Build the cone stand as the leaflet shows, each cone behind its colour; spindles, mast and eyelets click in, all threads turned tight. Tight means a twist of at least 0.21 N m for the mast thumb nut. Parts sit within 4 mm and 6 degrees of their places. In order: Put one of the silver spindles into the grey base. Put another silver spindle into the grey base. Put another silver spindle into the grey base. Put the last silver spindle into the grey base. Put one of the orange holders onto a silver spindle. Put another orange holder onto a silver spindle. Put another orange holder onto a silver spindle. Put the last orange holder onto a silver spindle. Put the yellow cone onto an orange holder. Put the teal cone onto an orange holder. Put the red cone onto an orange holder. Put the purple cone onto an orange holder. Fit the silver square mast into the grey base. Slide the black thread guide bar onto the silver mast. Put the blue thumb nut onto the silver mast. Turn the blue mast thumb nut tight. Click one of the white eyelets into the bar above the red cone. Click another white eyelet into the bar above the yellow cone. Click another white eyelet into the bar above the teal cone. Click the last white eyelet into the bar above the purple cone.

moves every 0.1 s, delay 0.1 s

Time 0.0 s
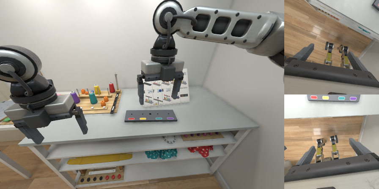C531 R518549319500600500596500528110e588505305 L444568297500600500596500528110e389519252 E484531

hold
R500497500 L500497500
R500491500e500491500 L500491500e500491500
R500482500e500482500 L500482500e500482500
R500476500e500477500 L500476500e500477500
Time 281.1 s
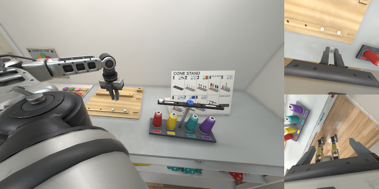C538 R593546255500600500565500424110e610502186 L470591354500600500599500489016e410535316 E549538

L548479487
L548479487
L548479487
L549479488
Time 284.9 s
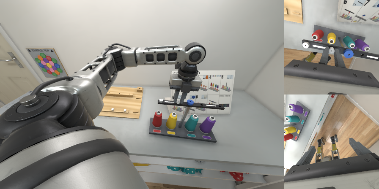C538 R593545255500600500565500424110e610502186 L547580335500600500599500486029e477534347 E549538

hold
L500497500
L501492500
L501490500
hold
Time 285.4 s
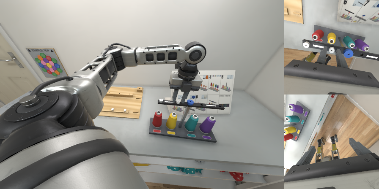C538 R593545255500600500565500424110e610502186 L547579335500600500599500486029e477533347 E549538

hold
hold
L500500500500500500471
hold
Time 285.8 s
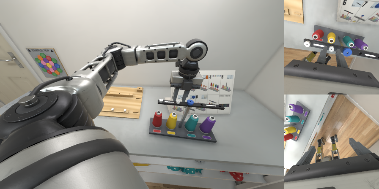C538 R593545255500600500565500424110e610502186 L547577335500600500599500486029e477533347 E549538

hold
hold
L500502500
L500506500
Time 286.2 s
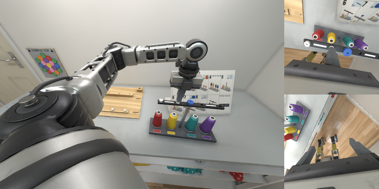C538 R593545255500600500565500424110e610502186 L547577335500600500599500486000e477533347 E549538

L500509501
L500511501
L500514500
L500518500
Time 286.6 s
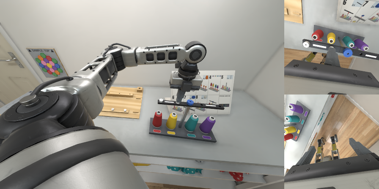C538 R593545255500600500565500424110e610502186 L548579335501600501599499486000e477534348 E549538

L500520501
hold
L500516500
L500509500
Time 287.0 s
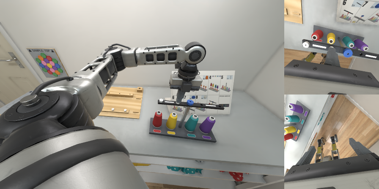C538 R593545255500600500565500424110e610502187 L548579335501600501599499487000e477534348 E549538

L500503500
L500497500e500496500
L500494500e499494500
hold
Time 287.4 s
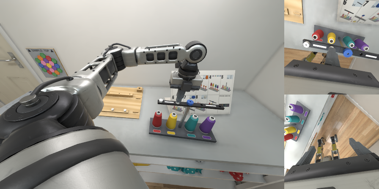C538 R593546255500600500566500424110e610502186 L547578335500600500599500486000e477533347 E549538

hold
hold
L500499500500500500529
hold
hold
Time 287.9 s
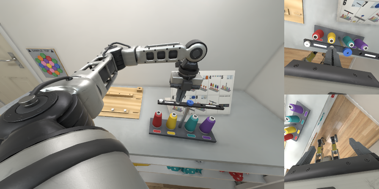C538 R593546255500600500565500424110e610502186 L547578335500600500599500486018e477533347 E549538

hold
L500501500
L500506500
L500510500
L500508500
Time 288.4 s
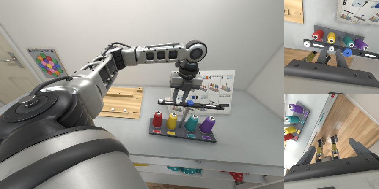C538 R593546255500600500565500424110e610502186 L547579335500600500599500486029e477533347 E549538

hold
hold
hold
L500500500500500500471
hold
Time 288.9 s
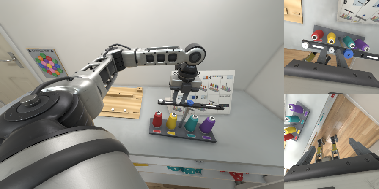C538 R593546255500600500565500424110e610502186 L547581335500600500599500486029e477534347 E549538

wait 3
L501498500
hold
hold
L500500500
hold
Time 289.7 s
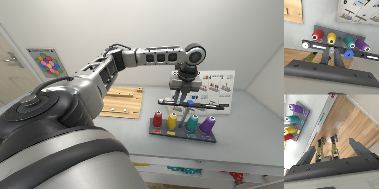C538 R593546255500600500565500424110e610502186 L547580335500600500599500486016e477534347 E549538

hold
hold
L500500500500500500519
hold
hold
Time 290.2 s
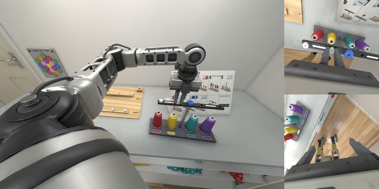C538 R593546255500600500565500424110e610502186 L547581335500600500599500486025e477534347 E549538

hold
L500496500
L500487500
L498478501
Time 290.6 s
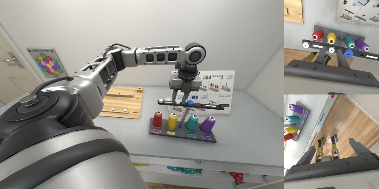C538 R593546255500600500565500424110e610502186 L547579335500600500599500486035e477534347 E549538

L493474502
L487475505500499500500
L479482507
L472491509
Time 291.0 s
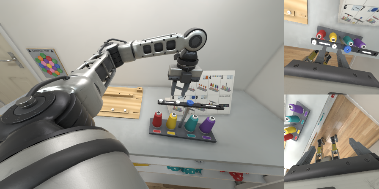C538 R593546255500600500565500424110e610502186 L542568337500600500599500487035e472530347 E549538

L464501512
L458509514
L455516515
L455521516500499500500
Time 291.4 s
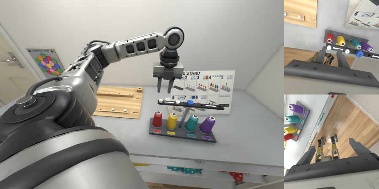C538 R593546255500600500565500424110e610502186 L525571342500600500599500487035e454533346 E549538

L455524516
L455525515
L455525515
L456524515
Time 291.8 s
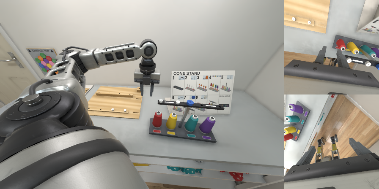C538 R593546255500600500565500424110e610502186 L505582349500600500599500488035e434536338 E549538

L456524515
L456525515500499500500
L455525515
L455525516e474499476
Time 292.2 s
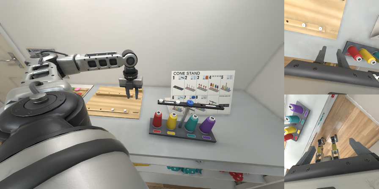C538 R593546255500600500565500424110e610502186 L486592355501600500599499489035e419535327 E549538

L456525515e477500478
L457525515
L457526515
L457528514500499501500
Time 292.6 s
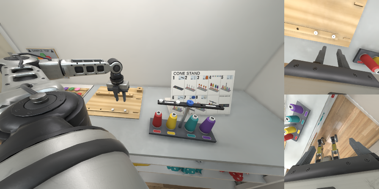C538 R593546255500600500565500424110e610502186 L467604361501600500599499489035e411534318 E549538

L460528514
L466526512
L477522508
L488515504
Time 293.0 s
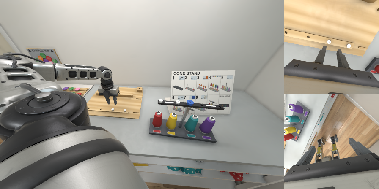C538 R593546255500600500565500424110e610502186 L453615366500600500599500490035e409533315 E549538

L496507501
hold
hold
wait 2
L501507501
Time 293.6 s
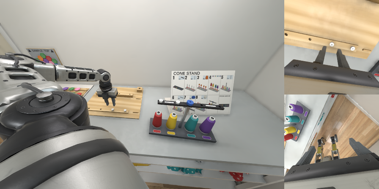C538 R593546255500600500565500424110e610502186 L451616366500600500599500490035e409533315 E549538

L501514501
L500521501500499500500
L500524501
L500521501
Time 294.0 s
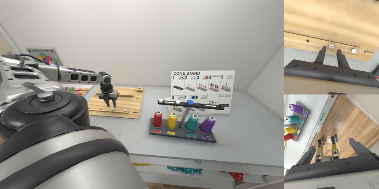C538 R593546255500600500565500424110e610502186 L452622367500600500600500490035e411533318 E549538

L500514500
L500507500
L500502500
hold
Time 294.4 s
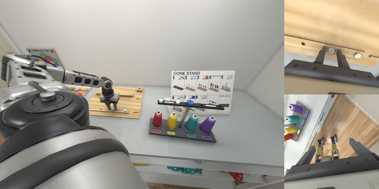C538 R593546255500600500565500424110e610502186 L452629367500600500600500490035e413534320 E549538

hold
hold
L500500500500500500465
hold
hold
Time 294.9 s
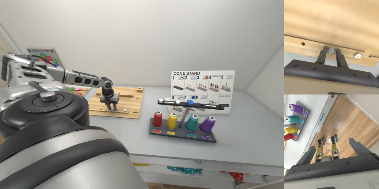C538 R593546255500600500565500424110e610502186 L452629367500600500600500490017e413534320 E549538

hold
L500495500e497501497
L500485500e493502492
L503474499
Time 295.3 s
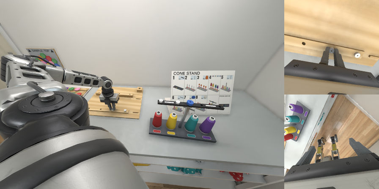C538 R593546255500600500565500424110e610502186 L452626367500600500600500491016e412535319 E549538

L507465498
L513460497
L520460494500501500500
L528463492
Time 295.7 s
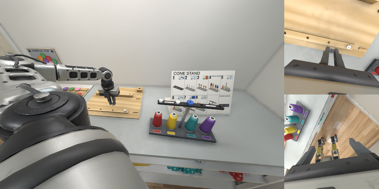C538 R593546255500600500565500424110e610502186 L456612366500600500600500490016e409534316 E549538

L534466490
L540469488
L543472487
L546474487
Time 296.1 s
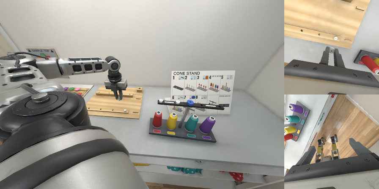C538 R593546255500600500565500424110e610502186 L473596361500600501599500490016e413534321 E549538

L547476486
L548478486500501500500
L548479486
L548479486
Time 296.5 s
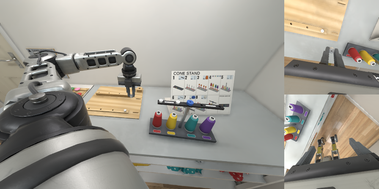C538 R593546255500600500565500424110e610502186 L491587355500600501599500489016e422535329 E549538

L548479486
Re500500501 L548479486e542495522
L548479486500501499500
L548479486
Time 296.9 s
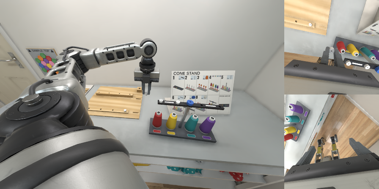C538 R593546255500600500565500424110e610502186 L515576349500600501599500488016e444534342 E549538

L548479486
L548479486
L548479485
L547479486500501500500
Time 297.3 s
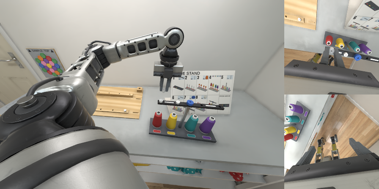C538 R593546255500600500565500424110e610502186 L533569343500600500599500488016e460532347 E549538

L548480486e549484497
L547483486e545479493
L544487487e542480490
L540494488e538488489
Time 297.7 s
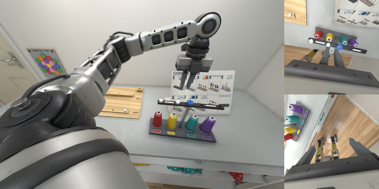C538 R593546255500600500565500424110e610503186 L553560338500600500599501487016e482525346 E549538

L537501489
L533509491
L527517492
L520524494500501499500
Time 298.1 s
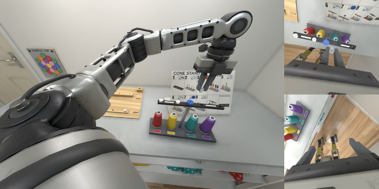C538 R593545255500600500565500424110e610502186 L568562333500600500599500487016e497522341 E549538

L514530496
L509531498
L505527499
L502518499
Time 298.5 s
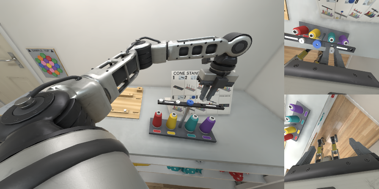C538 R593545255500600500565500424110e610502186 L574575332500600500599500486016e503529340 E549538

L500508499
hold
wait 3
L500500501
L500501501500500501500
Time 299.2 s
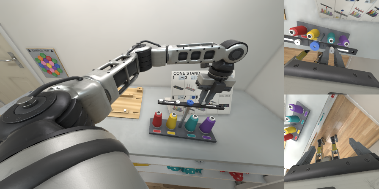C538 R593545255500600500565500424110e610502186 L574577331500600500599500486016e503530340 E549538

L500503501
L500505500
L500506500
L500506500
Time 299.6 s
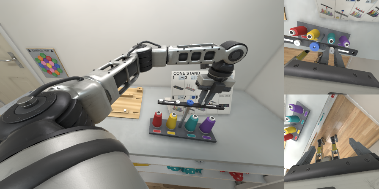C538 R593545255500600500565500424110e610502186 L574579332500600500599500486016e503531340 E549538

L500505500
L500502500
hold
hold
L500501500500500500513
